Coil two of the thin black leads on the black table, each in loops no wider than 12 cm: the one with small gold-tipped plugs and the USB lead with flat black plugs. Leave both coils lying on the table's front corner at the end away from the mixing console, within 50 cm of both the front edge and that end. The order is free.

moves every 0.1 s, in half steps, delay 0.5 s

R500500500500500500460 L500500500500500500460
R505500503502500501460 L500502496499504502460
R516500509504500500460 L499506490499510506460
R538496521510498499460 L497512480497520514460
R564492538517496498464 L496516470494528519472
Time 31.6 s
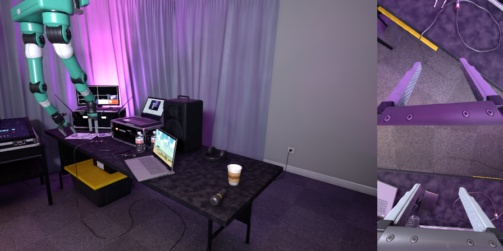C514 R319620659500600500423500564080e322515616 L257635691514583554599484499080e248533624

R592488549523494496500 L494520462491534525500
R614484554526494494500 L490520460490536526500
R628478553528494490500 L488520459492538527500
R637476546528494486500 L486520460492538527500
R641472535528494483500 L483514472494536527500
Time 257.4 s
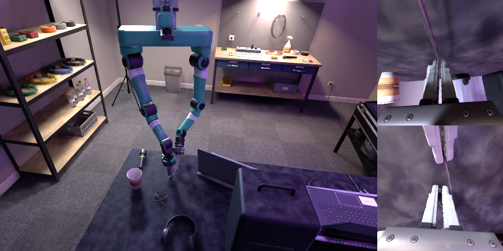C534 R481772500510599488574485434008e445670541 L489769512490566426599500486004e522679581

L498500497
hold
hold
hold
hold
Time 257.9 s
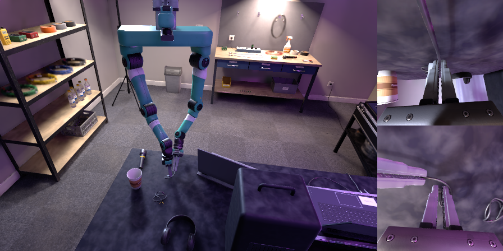C534 R481772500510599488501488401008e445671541 L487770508489565424599500486004e518679578

hold
hold
hold
hold
hold
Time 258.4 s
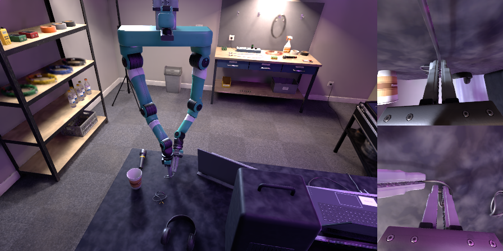C534 R481772499510599488492489401008e445671542 L486770508489565424599500486004e518679577

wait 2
R500500500496454505500
R500500500491410512500
R500500500488376516500
R500500500486364517500
R500500500486360517500
R498500501486364517500 L498500501
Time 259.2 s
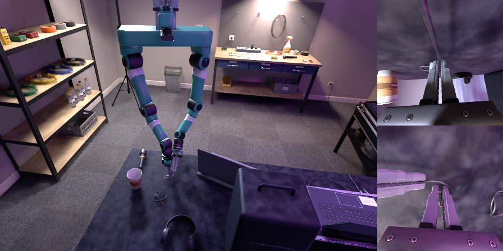C534 R481772499510599488492489401008e445671542 L486770508489565424599500486004e518679577

R492502502487390514500 L494504501
R486504503490416510510 L485508502
R480504502493438508505 L480512502
R479504503494450506508 L479512503
R474502503494468501500 L485508502
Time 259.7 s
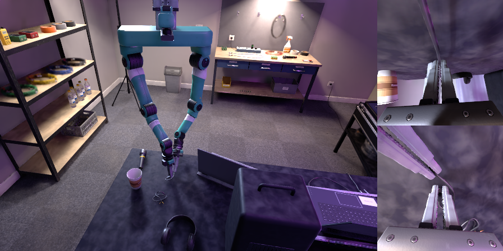C534 R481772499510599488566484426008e445670541 L486770508489565424599500486004e518679577

R469496506491482496500
R460482506485494490500
R456468506480498484500
R458456507480500484500
R469452506482494487500
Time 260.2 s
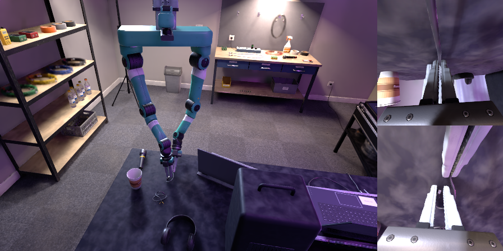C534 R478773500510599488597487480015e443672543 L484771508489564424599500486004e514679574

R483462503480460502500
R493480499477420517500
R497494499474390528500
R500498500472378532508
R500500500471374534500
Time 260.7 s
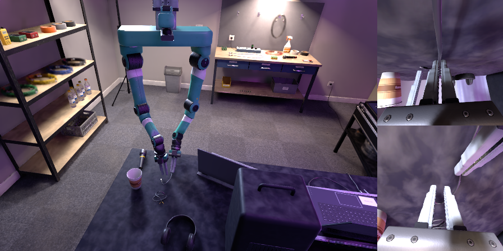C534 R470769501518596479597479490016e430678557 L482772508489565425599501486004e512678573

R500500500469372535500
R500500500469372535500 L501500502
R500500500469372535500 L500500504
R498500501469372535500 L501498506
R500500500469372535500 L500496509
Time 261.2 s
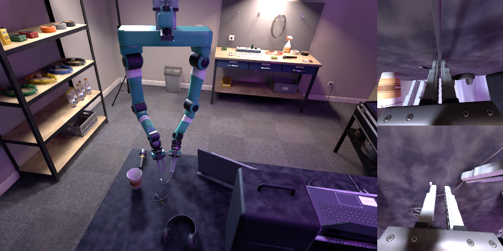C534 R468764501522594475585494552023e425679563 L483772508489565424599500486004e512678573

R500500500469372535500 L501496511
R500500500469372535500 L501496511
R500500500470372537500 L500496509
R500500500472372536500 L502496508
R500500500472370536500
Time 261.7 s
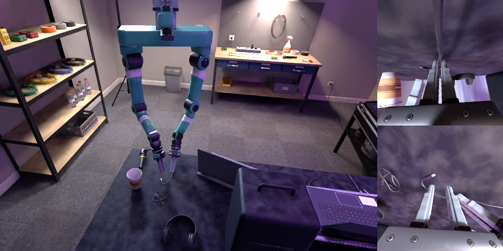C534 R468764501522594474518522596024e425679563 L483772509489565424599500486004e512678574

R504500500473378533500
R532502496481412524500
R561508491493452516500
R573518487508482514500
R565530489518494515500
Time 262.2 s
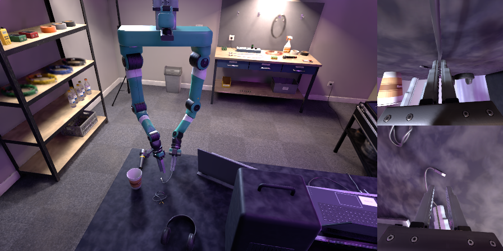C534 R468764501522594474430533564024e425679563 L483771511489565425599500486004e515679576

R542542493521498518500
R521546497518500515500
R507540501513500511500
R499528503
hold
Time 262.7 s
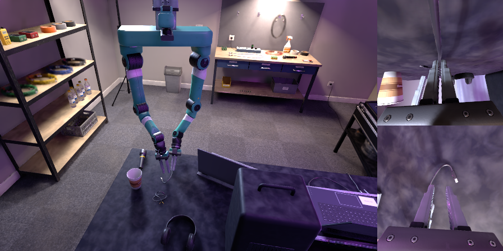C534 R477766500519596478403522512024e434677553 L483771511489565424599500486004e516679576

hold
hold
R498502501500500500476
hold
hold
